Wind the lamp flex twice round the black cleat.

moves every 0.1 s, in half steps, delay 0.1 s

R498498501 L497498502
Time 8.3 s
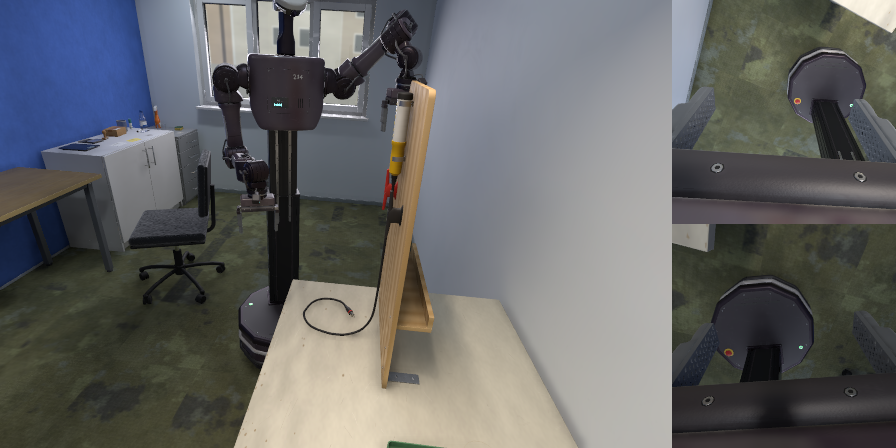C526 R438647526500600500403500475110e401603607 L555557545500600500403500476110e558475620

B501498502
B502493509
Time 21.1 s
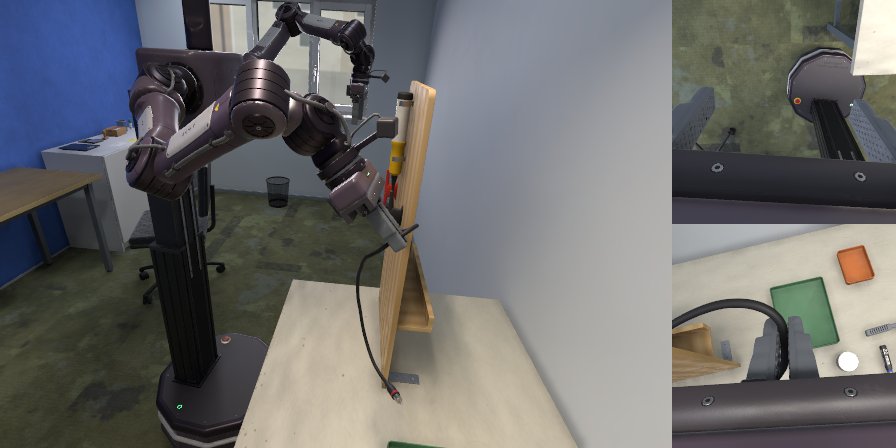C526 R526567364565574484476500403007e422553400 L521557580500600500479500402110e454475617

R500406556502498499500e493408476
R499410563502496499500e492402482
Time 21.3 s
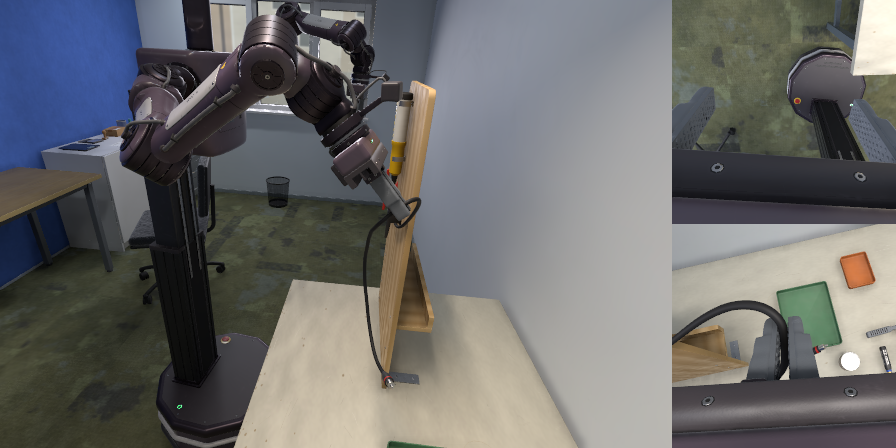C526 R527556370565574484476499403007e423544398 L521557580500600500479500402110e454475617

R502414571502496499500e494406490
R503420581502496499500e500414500
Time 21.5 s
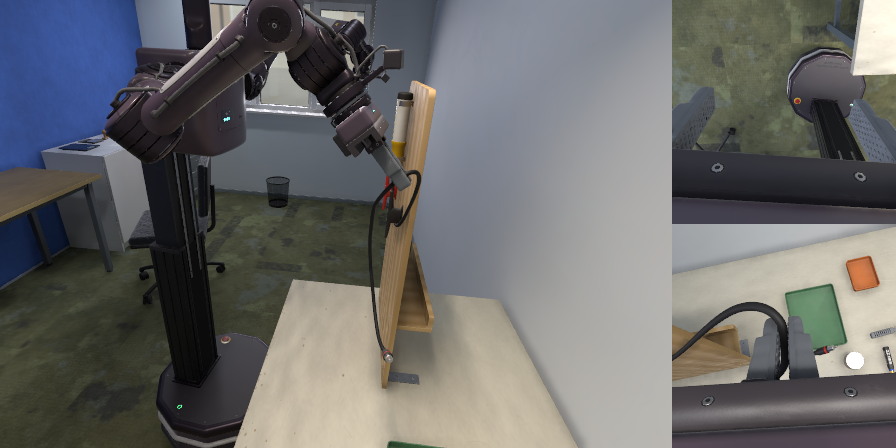C526 R527545378565575485478500402007e421534395 L521557580500600500479500402110e454475617

R505426588501494497500e503418505
R504430595501494497500e507422512
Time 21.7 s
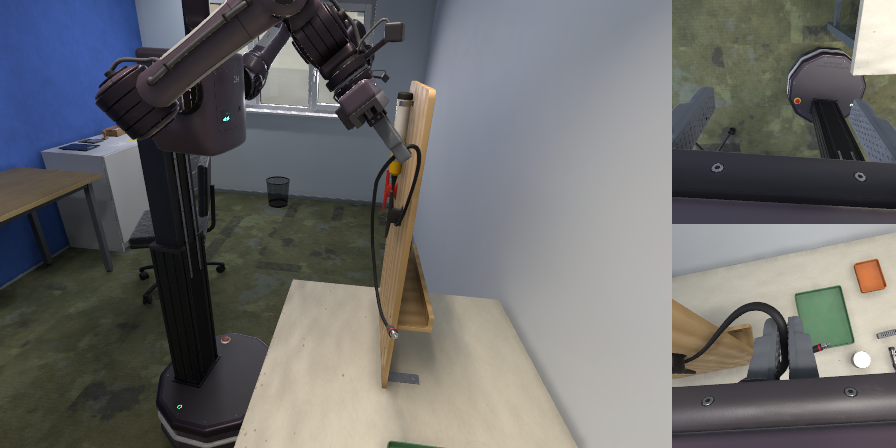C526 R528538384565575486479500402007e421524395 L521557580500600500479500402110e454475617

R504436602502494499500e513428518
R504444606502492499500e519438521
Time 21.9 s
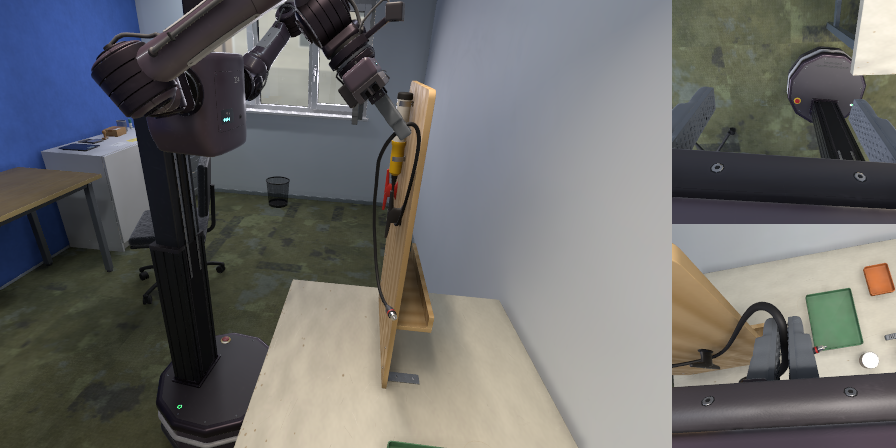C526 R529531394566575488481500402006e420516396 L521557580500600500479500402110e454476617

R506452610501492497500e520446523
R505464613499492498500e521446527
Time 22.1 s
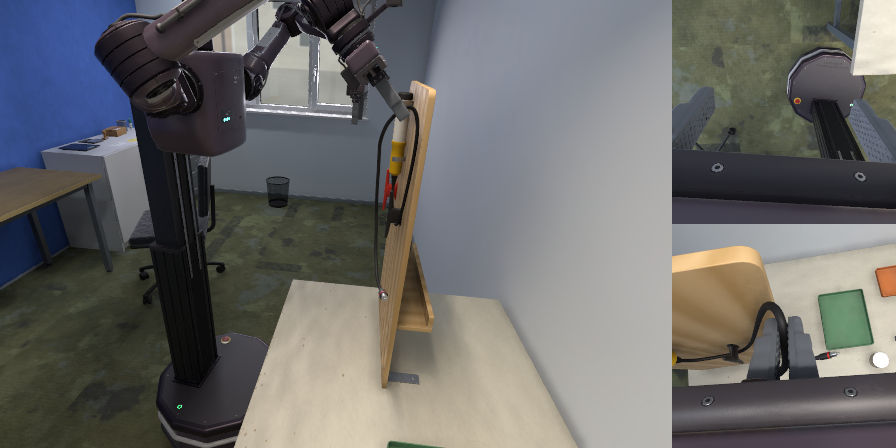C526 R530525408566575490485501401006e422509398 L521557580500600500479500402110e454475617

R505472613499490498500e518442531
R503480614501492497500e516444532
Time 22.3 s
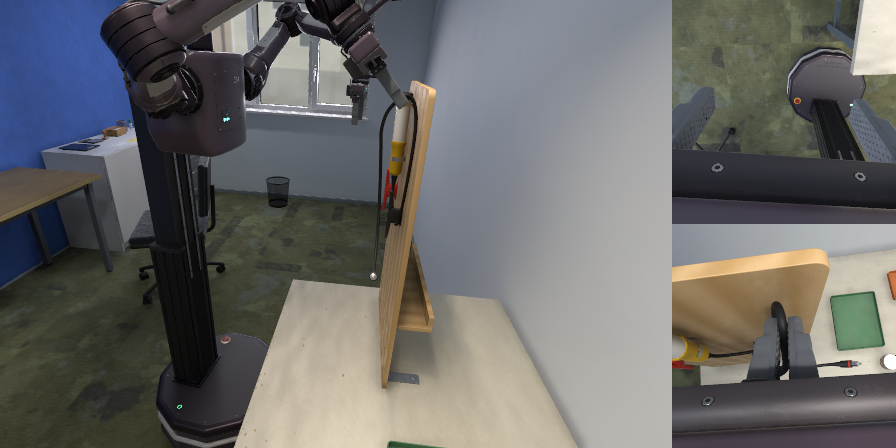C526 R531522420566575492488500401006e424503400 L521557580500600500479500402110e454475617

R497492615501494497500e513446534
R482502612499494498500e507448533
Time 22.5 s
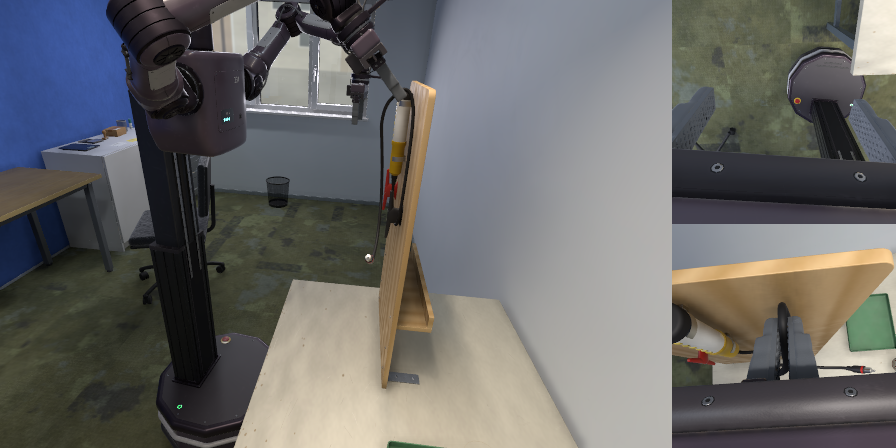C526 R532520432567574494490500401006e425497404 L521557580500600500479500402110e454475617

R473512608497494499500e506452534
R478524605496492500500e520468535
